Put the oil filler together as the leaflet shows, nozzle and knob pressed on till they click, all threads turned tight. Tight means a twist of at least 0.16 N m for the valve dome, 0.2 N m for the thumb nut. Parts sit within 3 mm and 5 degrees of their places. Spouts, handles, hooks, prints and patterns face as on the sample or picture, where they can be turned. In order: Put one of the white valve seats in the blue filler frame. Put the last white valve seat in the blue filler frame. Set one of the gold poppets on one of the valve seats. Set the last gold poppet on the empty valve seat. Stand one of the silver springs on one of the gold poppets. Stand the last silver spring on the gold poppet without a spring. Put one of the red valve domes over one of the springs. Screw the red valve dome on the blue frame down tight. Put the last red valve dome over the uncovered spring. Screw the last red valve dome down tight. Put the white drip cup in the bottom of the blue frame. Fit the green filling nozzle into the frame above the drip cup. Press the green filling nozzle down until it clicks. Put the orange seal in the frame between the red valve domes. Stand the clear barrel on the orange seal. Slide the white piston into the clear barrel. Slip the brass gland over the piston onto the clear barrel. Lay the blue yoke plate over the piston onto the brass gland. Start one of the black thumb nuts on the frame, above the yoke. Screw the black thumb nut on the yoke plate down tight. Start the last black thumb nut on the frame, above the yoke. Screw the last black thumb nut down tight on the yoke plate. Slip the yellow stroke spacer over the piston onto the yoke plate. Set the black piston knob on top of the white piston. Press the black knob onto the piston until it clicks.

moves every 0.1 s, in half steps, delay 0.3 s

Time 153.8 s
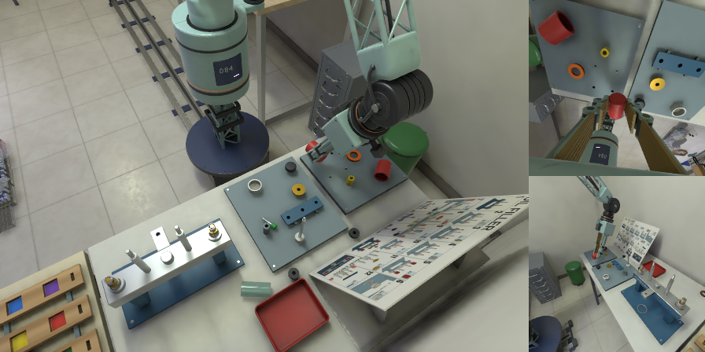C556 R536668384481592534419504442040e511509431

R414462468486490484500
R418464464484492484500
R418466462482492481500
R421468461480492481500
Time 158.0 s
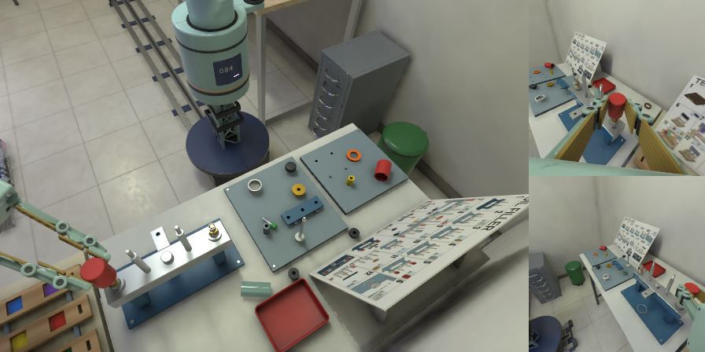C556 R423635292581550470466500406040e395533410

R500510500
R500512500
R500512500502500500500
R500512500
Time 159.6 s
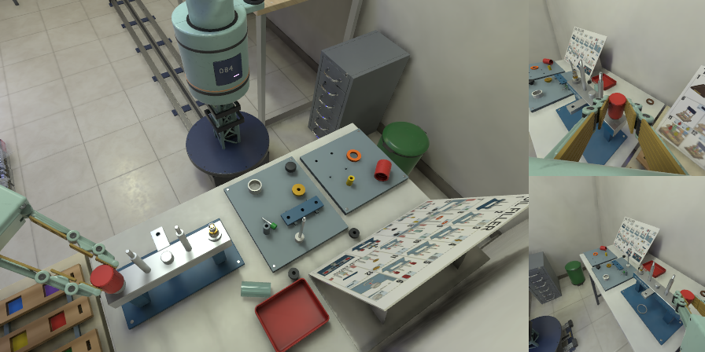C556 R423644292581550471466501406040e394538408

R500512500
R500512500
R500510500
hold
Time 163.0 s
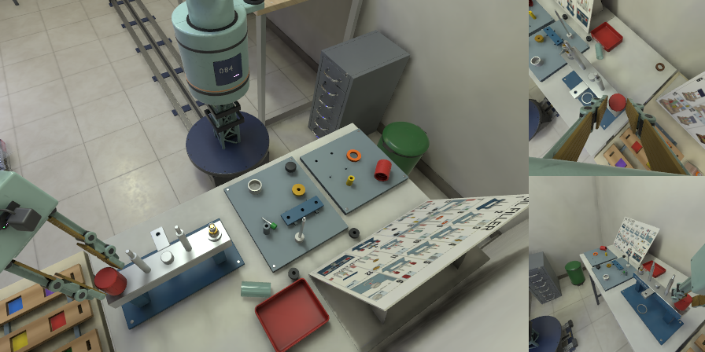C556 R424643291529595490466501406047e423523408

R506496497507500525500
R504500499507500521500
R504500501506500515500
R504500499505500511500
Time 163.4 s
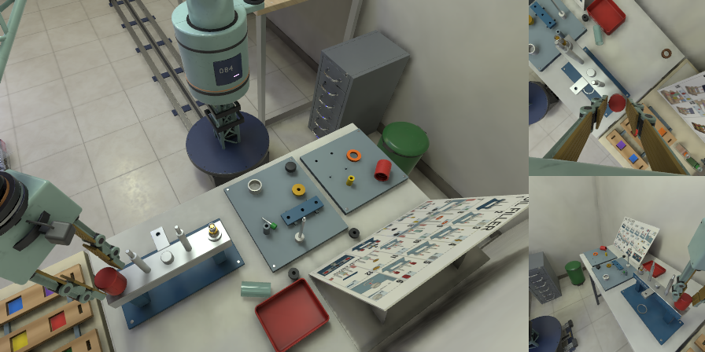C556 R425643290509600496465500406047e433524405

hold
R502502500501500504500
hold
hold
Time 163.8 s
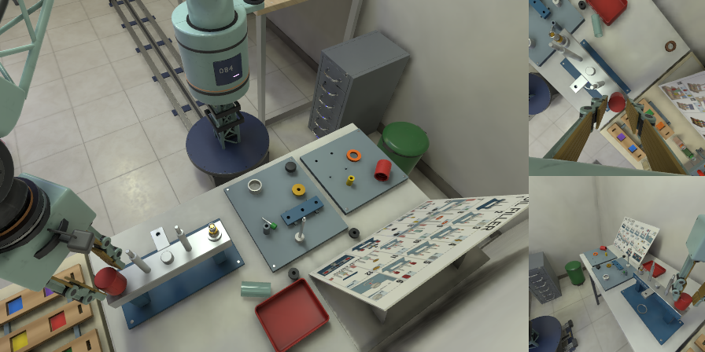C556 R426643290501600500465500406047e437526404

hold
R500500500500500500487
hold
hold
hold
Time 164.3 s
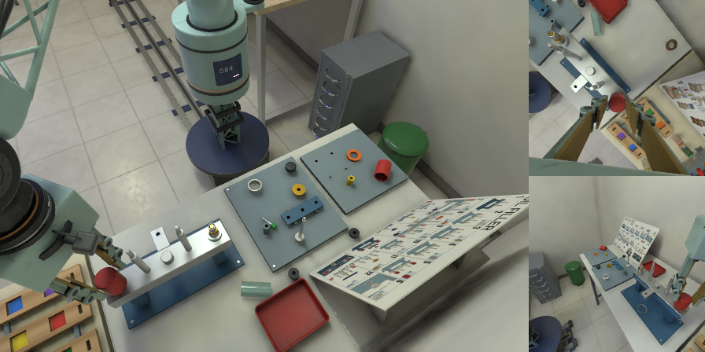C556 R426643290500600500465500406047e438526403

hold
hold
R500500500500504500492
R500500500500534500500
R500500500500566500500
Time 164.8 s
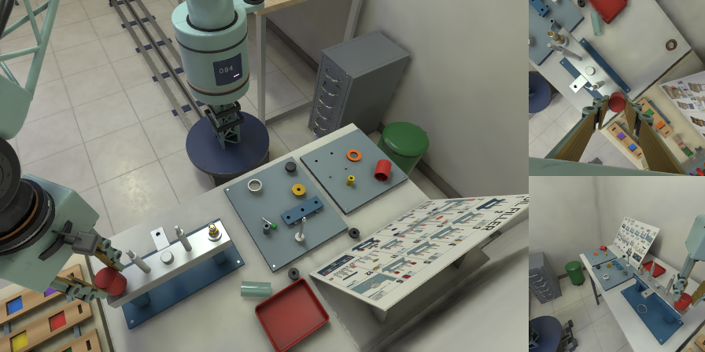C556 R426643290500600500465500406040e438526403

R500500500500578500500
R500500500500578500500
R500500500500578500500
R500500500500580500500
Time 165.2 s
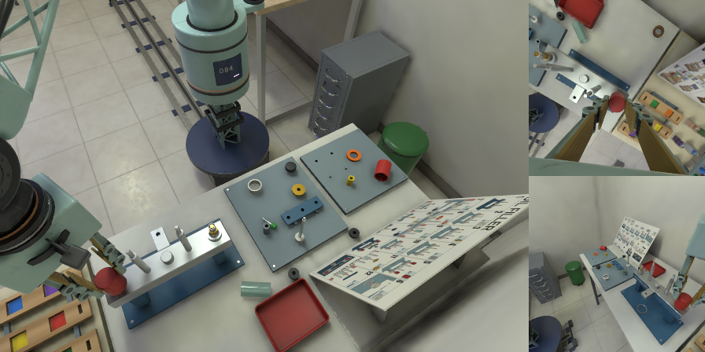C556 R426643290500600500430500428040e438526403

R500500500500580500500
R500500500500578500500
R500500500500580500500
R500500500500580500500
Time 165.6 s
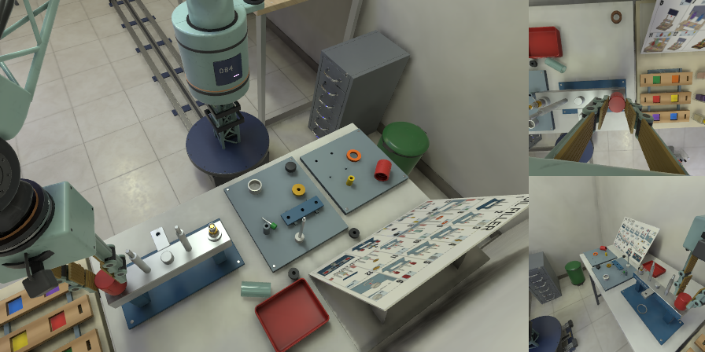C556 R426643290500600500403500474040e438526403

R500500500500578500500
R498500500500580500500
R498500500500580500500
R498500500500580500500
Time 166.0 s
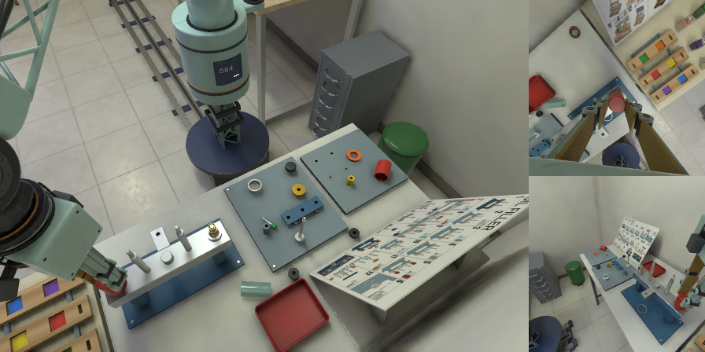C556 R426643290500600500409500541040e438526403

R498500500500580500500
R498500500500578500500
R498500500500578500500
R498500500500580500500
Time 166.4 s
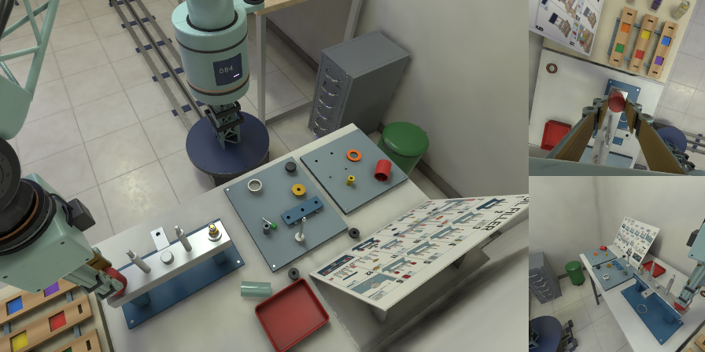C556 R426643290500600500450500586040e438526403

R498500500500580500500
R498500500500580500500
R498500500500578500500
R498500502500578500500
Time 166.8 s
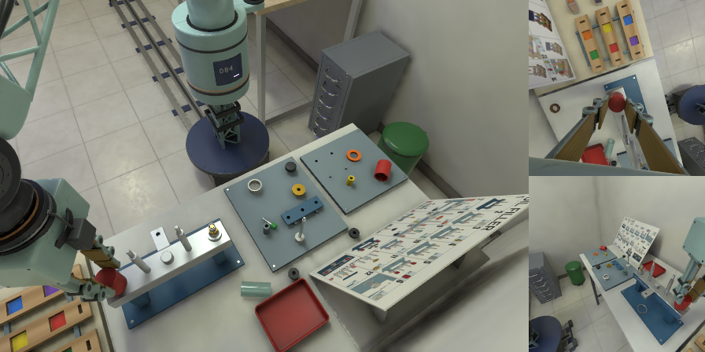C556 R426643290500600500509500600040e438526403

R498500502500580500500
R498500502500580500500
R498500502500580500500
R498500502500580500500
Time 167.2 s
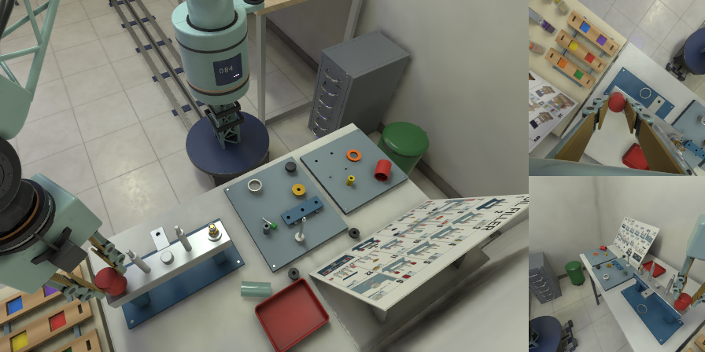C556 R426643290500600500559500581040e438526403

R498500502502578500500
R500500502502560500500
R500500502500528500500
hold
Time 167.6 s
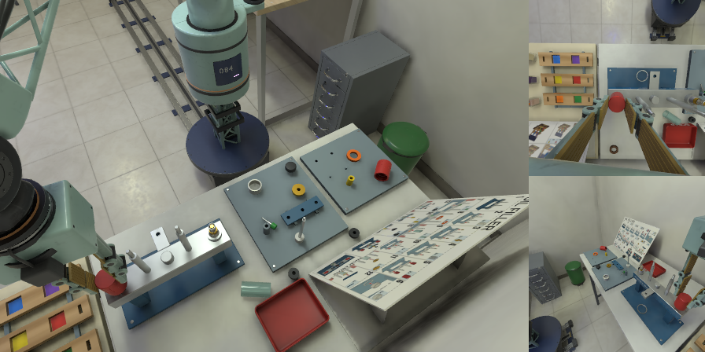C556 R426643290500600500597500525040e438526403

hold
R498500502502500500510
R498500502502500500507
hold
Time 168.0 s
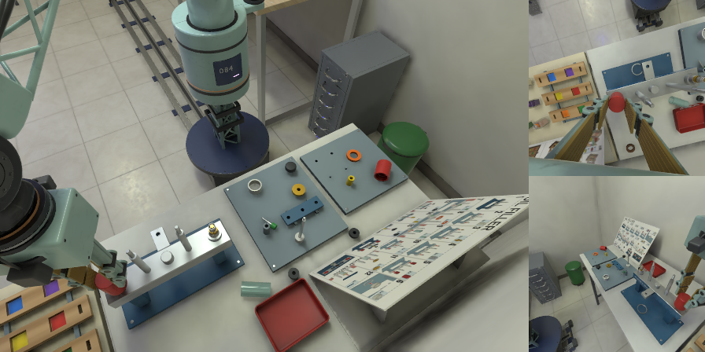C556 R426643290500600499599500512040e438526404

hold
R502500500500494500500
R502500500500464500500
R500500500500434500500
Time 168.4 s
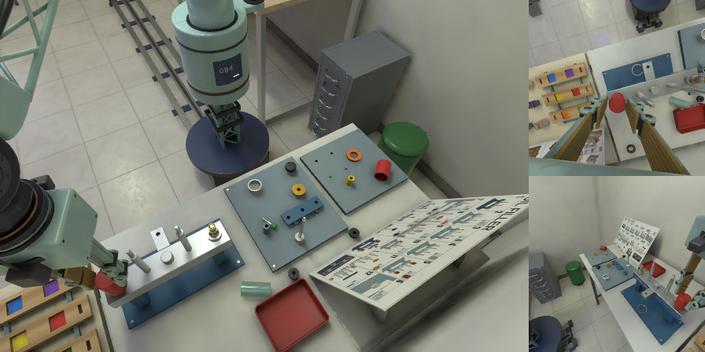C556 R426643290500600500599500512047e438526403

R500500500500422500500
R500500500500420500500
R500500500500418500500
R500500500500420500500
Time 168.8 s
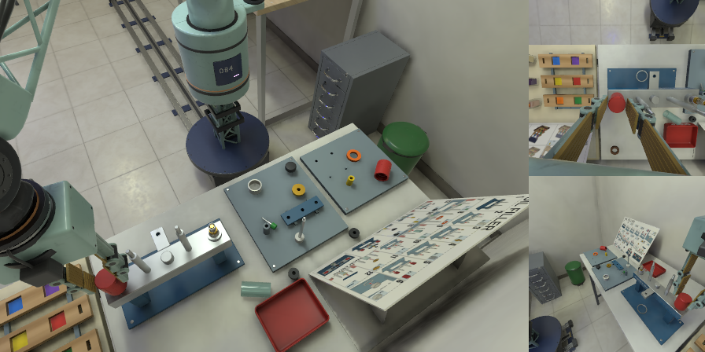C556 R426643290500600500590500544047e438526403

R500500500500420500500
R500498500500420500500
R500500500500420500500
R500500500500420500500
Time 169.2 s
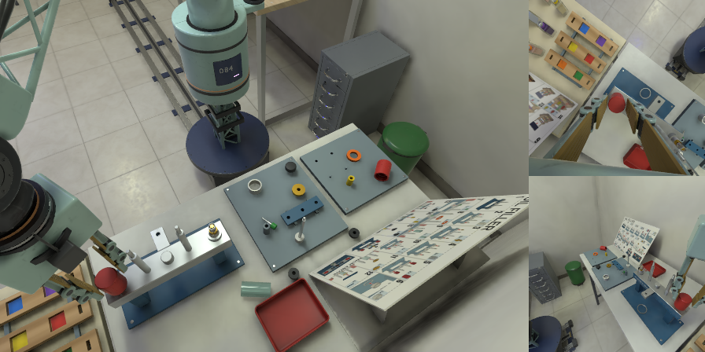C556 R426643290500600500546500589047e438526403

R500500500500420500500
R500500500500420500500
R500500500500420500500
R500500500500420500500
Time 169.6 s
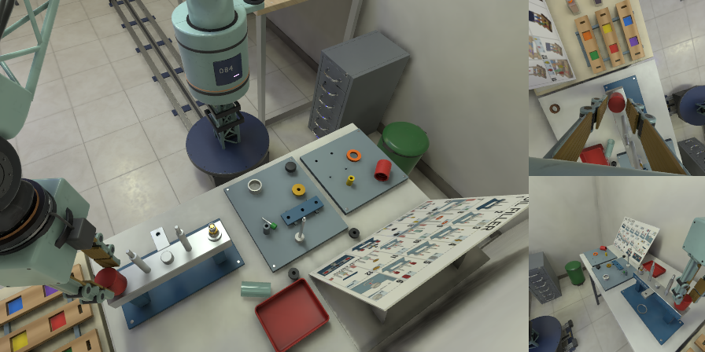C556 R426643290500600500478500598047e438526404

R500500500500420500500
R500500500500420500500
R500500500500420500500
R500500500500420500500
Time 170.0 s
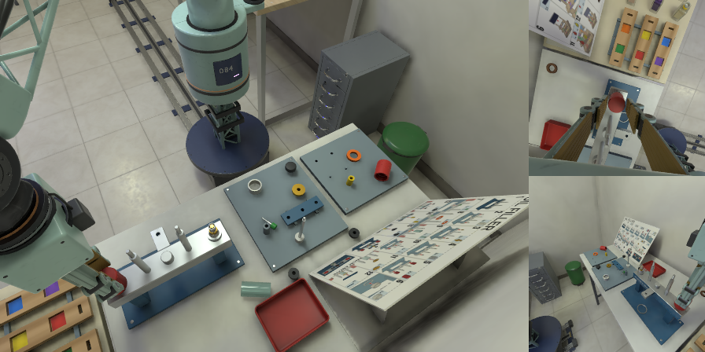C556 R426643290500600500425500567047e438526404

R500500500500422500500
R500500500500420500500
R500500500500420500500
R500500500500420500500
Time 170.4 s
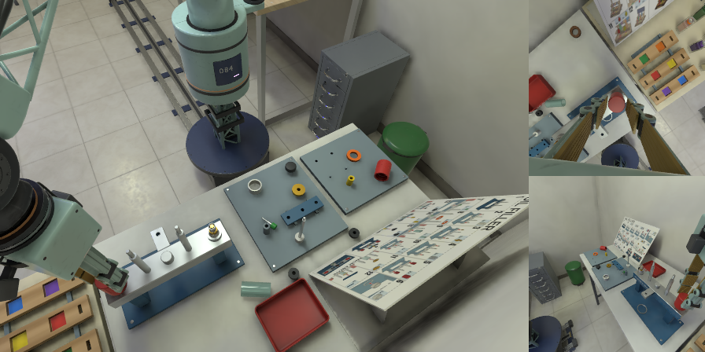C556 R426643290500600500402500518047e438526403

R500500500500420500500
R500500500500420500500
R500500500500420500500
R500502500498422500500
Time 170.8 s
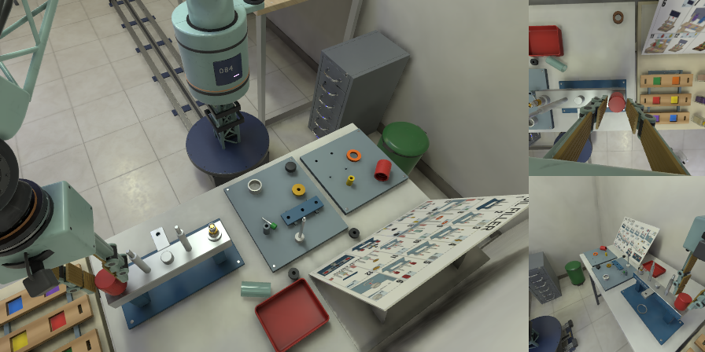C556 R426643290500600500413501450047e437526403

R500502500498420500500
R500498500500420502500
R500498500500420502500
R502500500500420500500
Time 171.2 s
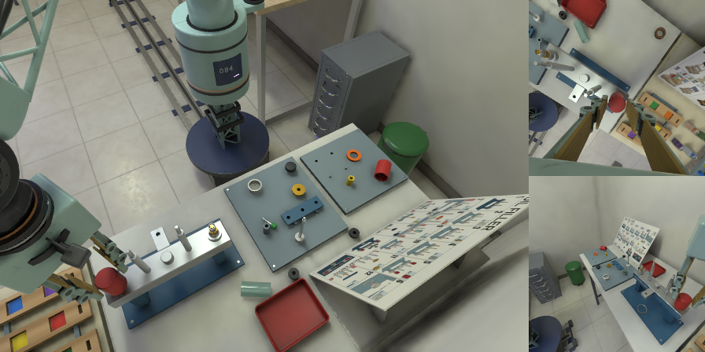C556 R426643290501600500458500409047e437526403

R500500500500422500500
R500502500500420500500
R500500500500420500500
R498500500500420500500
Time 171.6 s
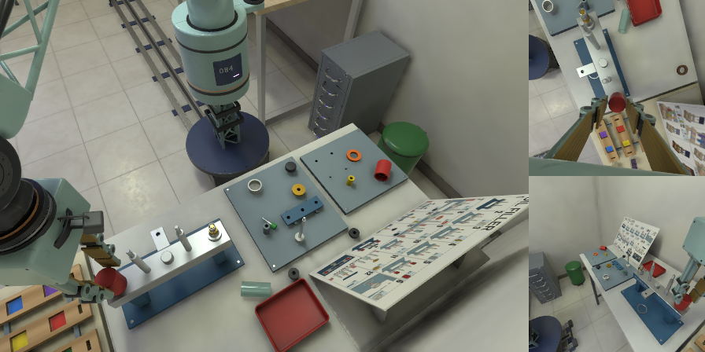C556 R426643290500600500511500401047e438526403

R500500500500420500500
R500500500500420500500
R500500500500420500500
R500500500500440500500
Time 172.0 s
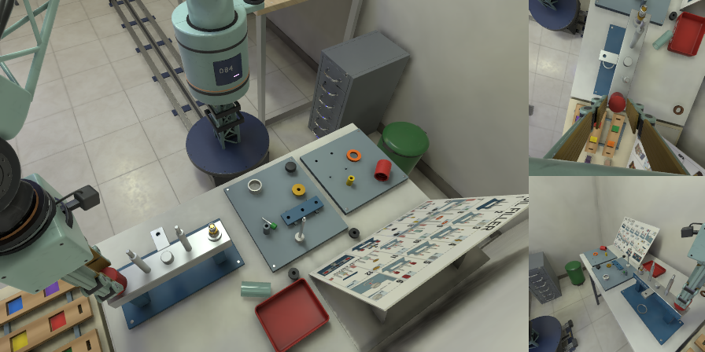C556 R426643290500600500567500426047e438526403

R500500500500472500500
hold
hold
R500500500500502500487
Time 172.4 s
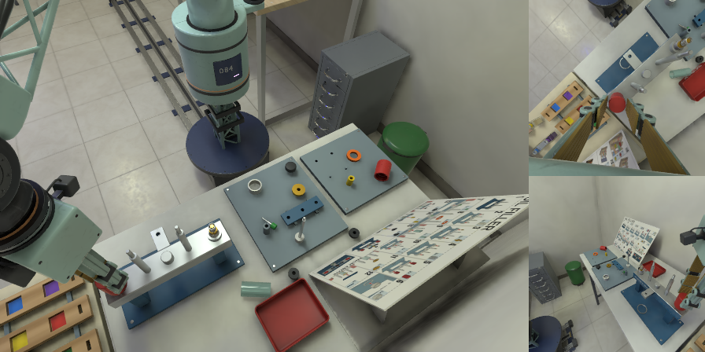C556 R426643290500600500595500469047e438526403

hold
hold
hold
hold
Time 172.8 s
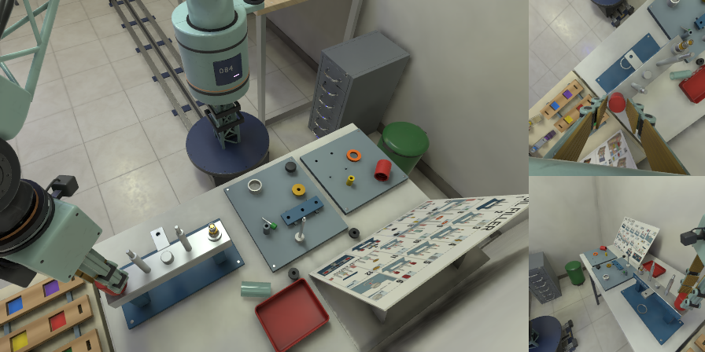C556 R426643290500600500595500468043e438526403

hold
R500500500500506500492
R500500500500534500500
R500500500500564500500
R500500500500578500500
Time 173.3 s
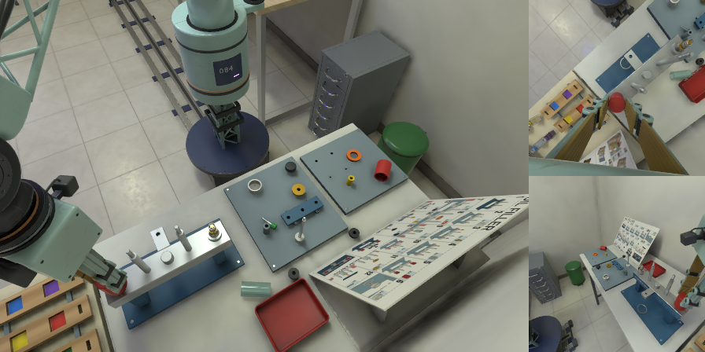C556 R426643290500600500595500468040e438526403

R500500500500580500500
R500500500500580500500
R500500500500580500500
R500500500500580500500
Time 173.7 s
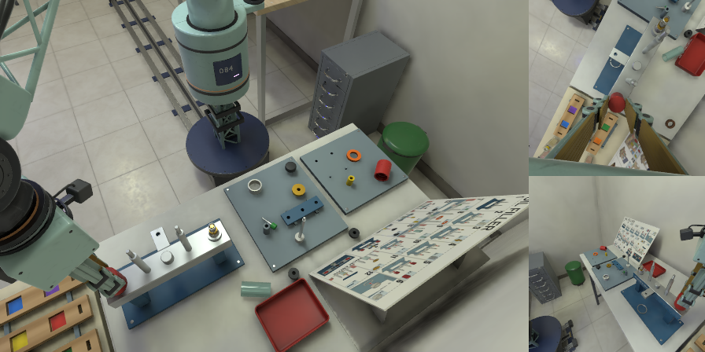C556 R426643290500600500568500427040e438526403

R500500500500582500500
R500500500500582500500
R500500500500580500500
R500500500500580500500
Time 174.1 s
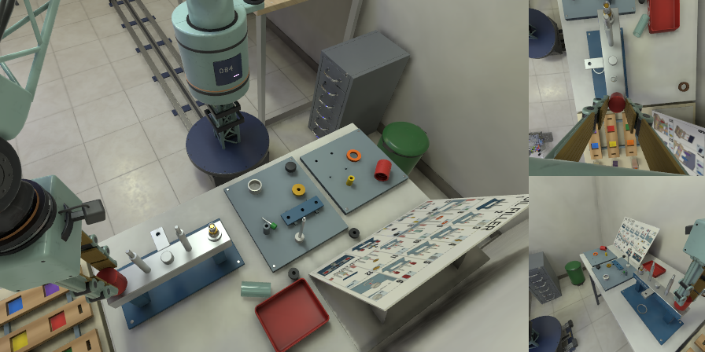C556 R426643290500600500513500401040e438526403

R500500500500580500500
R500500500500580500500
R500500500500580500500
R500500500500580500500
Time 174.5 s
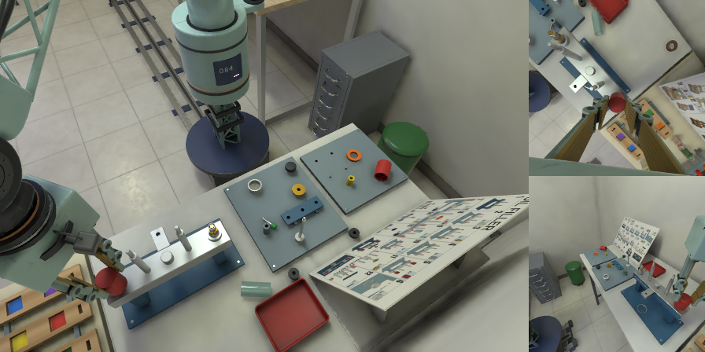C556 R426643290500600500452500412040e438526403

R500500500500580500500
R500500500500580500500
R500500500500580500500
R500500500500580500500
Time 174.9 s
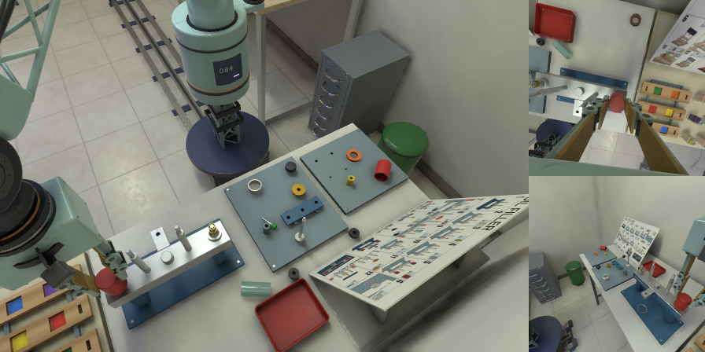C556 R426643290500600500414500450040e438526403

R500500500500580500500
R500500500500580500500
R500500500500580500500
R500500500500582500500
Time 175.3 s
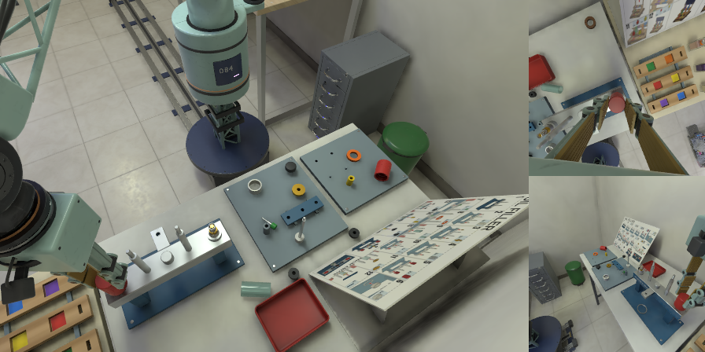C556 R426643290500600500400500509040e438526403

R500500500500580500500
R500500500500580500500
R500500500500580500500
R500500500500580500500
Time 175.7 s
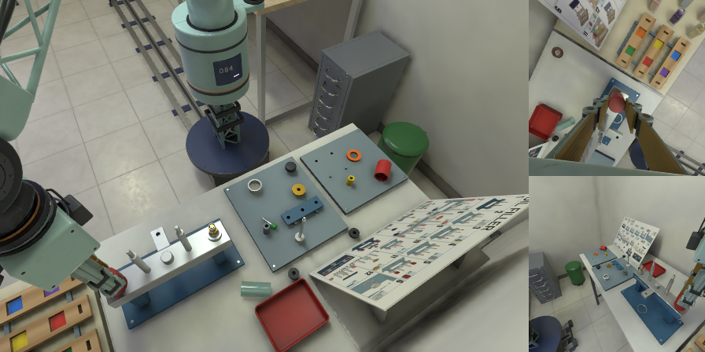C556 R426643290500600500425500566040e438526403

R500500500500580500500
R500500500500580500500
R500500500500580500500
R500500500500582500500
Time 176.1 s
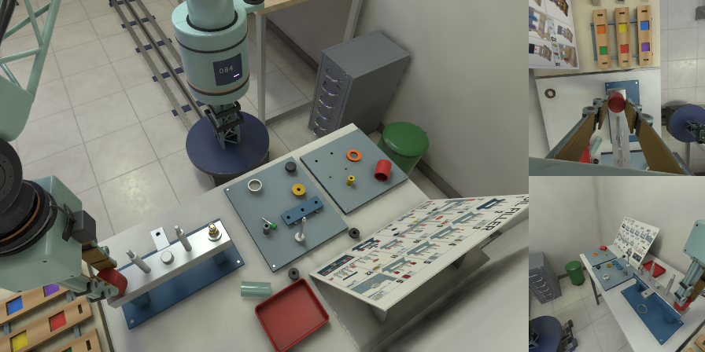C556 R426643290500600500485500599040e438526403

R500500500500580500500
R500500500500580500500
R500500500500580500500
R500500500500580500500
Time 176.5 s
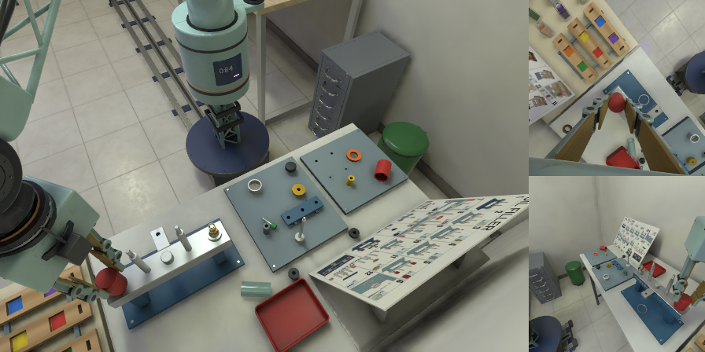C556 R426644290500600500546500589040e438526403

R500500500500580500500
R500500500500582500500
R500500500500562500500
R500500500500528500500
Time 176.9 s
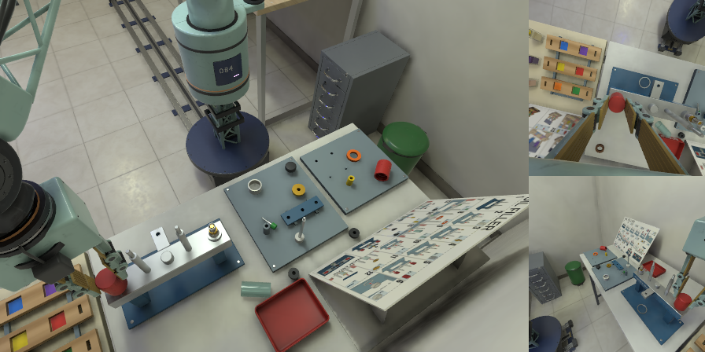C556 R426644290500600500585500553040e438526403

hold
hold
R500498500500500500510
R500498500500500500507
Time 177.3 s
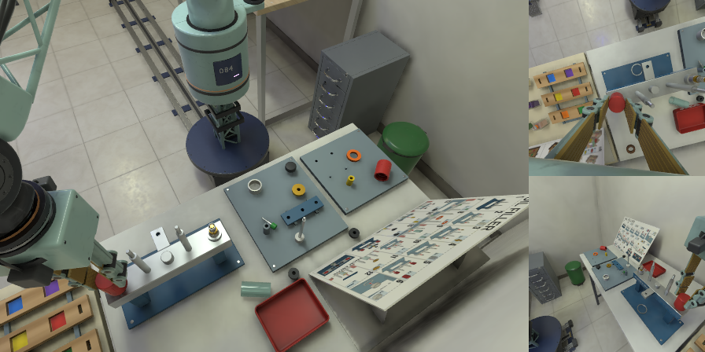C556 R426644290500600500599500511040e438526403

hold
hold
R500502500500494500500
R500502500500464500500
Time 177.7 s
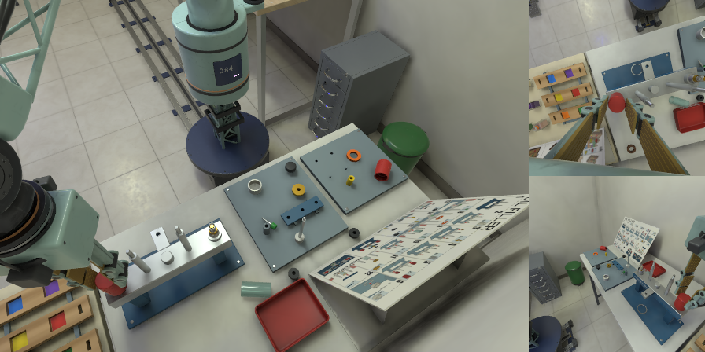C556 R426643290500600500599500511047e438526403

R500500500500434500500
R500500500500422500500
R500500500500420500500
R500500500500418500500
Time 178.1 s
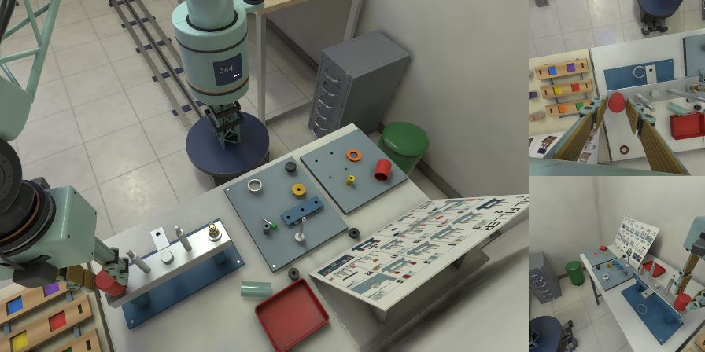C556 R426643290500600500593500536047e438526403

R500500500500418500500
R500500500500420500500
R500500500500420500500
R500500500500420500500
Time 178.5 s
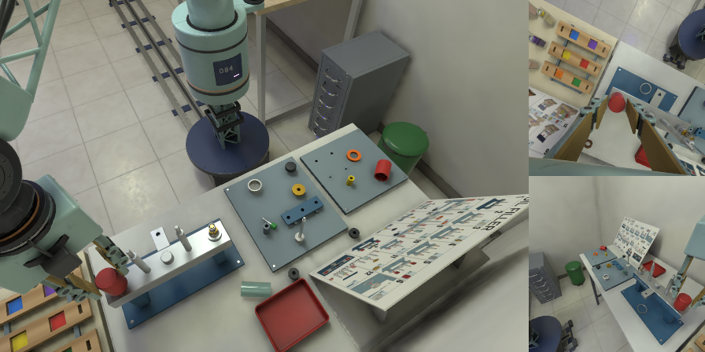C556 R426643290500600500554500584047e438526403

R500500500500420500500
R500500500500420500500
R500500500500420500500
R500500500500420500500
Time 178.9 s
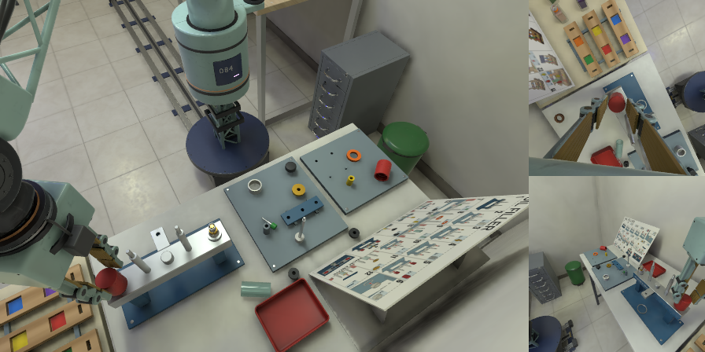C556 R426643290500600500495500600047e438526403

R500500500500420500500
R500500500500420500500
R500500500500420500500
R500500500500420500500
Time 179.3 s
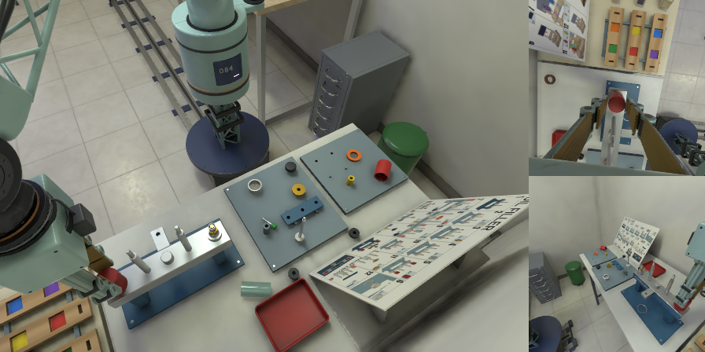C556 R426643290500600500437500578047e438526403

R500500500500420500500
R500500500500420500500
R500500500500420500500
R500500500500420500500
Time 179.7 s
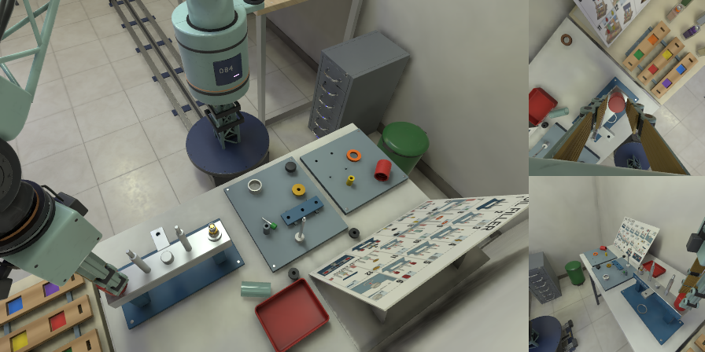C556 R426643290500600500406500534047e438526403

R500500500500420500500
R500500500500420500500
R500500500500420500500
R500500500500420500500
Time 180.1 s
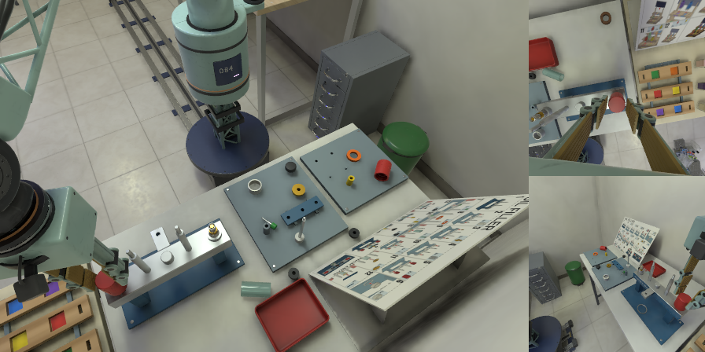C556 R426643290500600500404500473047e438526403

R500500500498420500500
R500500500498420500500
R500500502500420500500
R500500500500420500500
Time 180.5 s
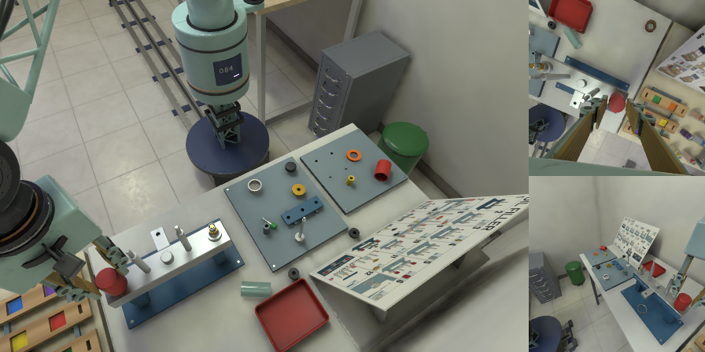C556 R426644290500600500444500417047e438526403

R500500500500420500500
R500500500500420502500
R500502500500420500500
R500500500500420500500
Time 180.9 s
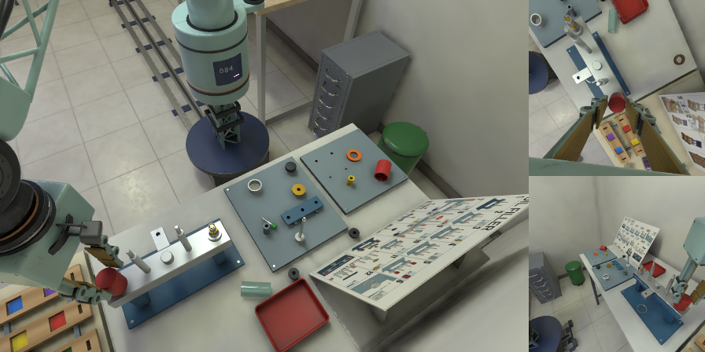C556 R426643290500600500503500400047e437526403

R498500500500420500500
R502500500500420500500
R500500500500420500500
R500498500500420500500
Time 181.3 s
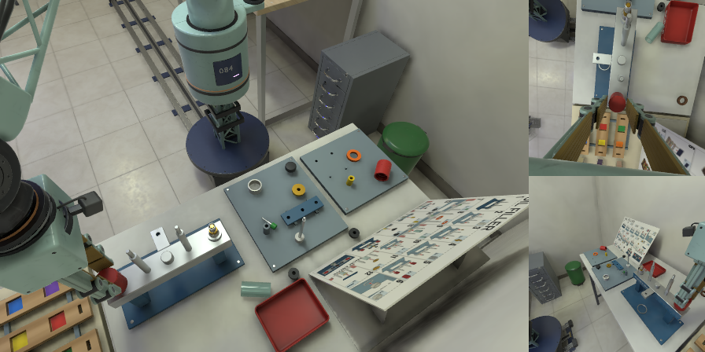C556 R426643290500600500561500421047e438526403

R500500500500438500500
R500500500500472500500
hold
R500500500
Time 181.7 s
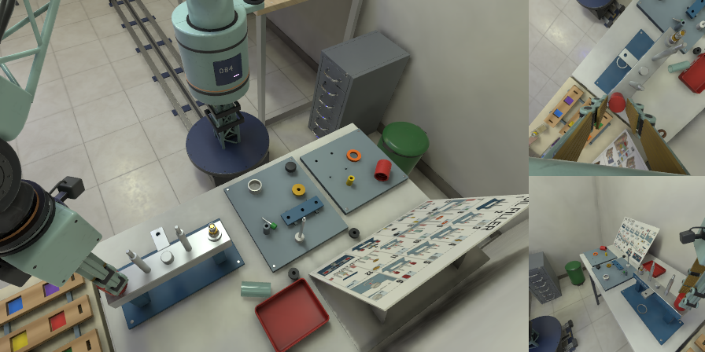C556 R426643290500600500593500462047e438526403

hold
R500500500500500500487
R500500500
hold
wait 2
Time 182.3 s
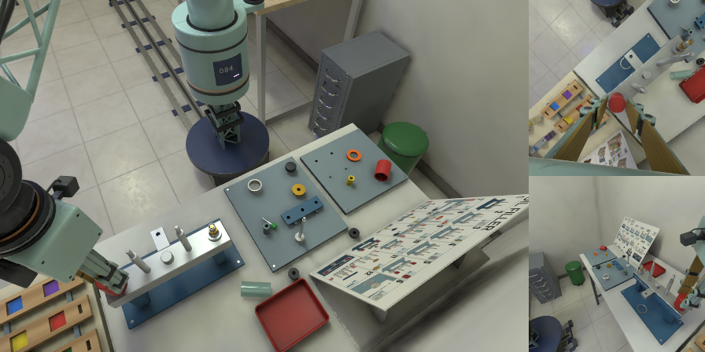C556 R426643290500600500595500468047e438526403

hold
R500500500500518500492
R500500500500552500500
R500500500500574500500
